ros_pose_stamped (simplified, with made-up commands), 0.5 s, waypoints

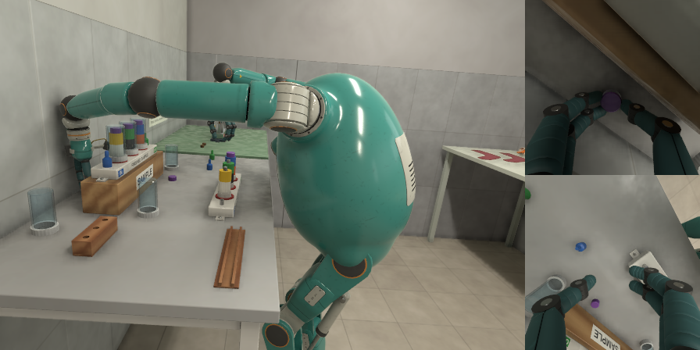R 467 -106 159, -1 1 -100, -99 17 1, 46, tips 0 -32 145, 12 31 146, -12 31 146. L 649 340 33, -3 -7 -100, -89 45 0, 21, tips 0 19 146, 12 -22 147, -12 -16 147. Base. Camera -241 977 386, 41 -87 -28, -89 -45 7
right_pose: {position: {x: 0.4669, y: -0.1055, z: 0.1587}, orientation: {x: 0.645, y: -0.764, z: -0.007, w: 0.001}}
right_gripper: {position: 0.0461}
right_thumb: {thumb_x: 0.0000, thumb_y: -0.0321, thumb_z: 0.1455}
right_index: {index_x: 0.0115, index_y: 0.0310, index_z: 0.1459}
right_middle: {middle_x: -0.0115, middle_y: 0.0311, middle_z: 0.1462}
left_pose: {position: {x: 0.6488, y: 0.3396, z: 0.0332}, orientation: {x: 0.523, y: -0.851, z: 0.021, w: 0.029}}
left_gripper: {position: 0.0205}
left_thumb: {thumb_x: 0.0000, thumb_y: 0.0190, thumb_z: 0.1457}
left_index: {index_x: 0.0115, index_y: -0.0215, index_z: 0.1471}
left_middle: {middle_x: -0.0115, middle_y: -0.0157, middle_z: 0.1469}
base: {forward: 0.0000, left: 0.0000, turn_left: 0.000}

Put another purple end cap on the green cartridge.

right_pose: {position: {x: 0.4810, y: -0.1204, z: 0.1514}, orientation: {x: 0.645, y: -0.764, z: -0.001, w: 0.001}}
right_thumb: {thumb_x: 0.0000, thumb_y: -0.0324, thumb_z: 0.1455}
right_index: {index_x: 0.0115, index_y: 0.0311, index_z: 0.1470}
right_middle: {middle_x: -0.0115, middle_y: 0.0307, middle_z: 0.1461}
left_pose: {position: {x: 0.6313, y: 0.3609, z: 0.1317}, orientation: {x: 0.523, y: -0.851, z: 0.021, w: 0.030}}
left_gripper: {position: 0.0035}
left_thumb: {thumb_x: 0.0000, thumb_y: -0.0006, thumb_z: 0.1370}
left_index: {index_x: 0.0115, index_y: -0.0048, index_z: 0.1410}
left_middle: {middle_x: -0.0115, middle_y: -0.0030, middle_z: 0.1411}
base: {forward: -0.0002, left: 0.0000, turn_left: 0.000}
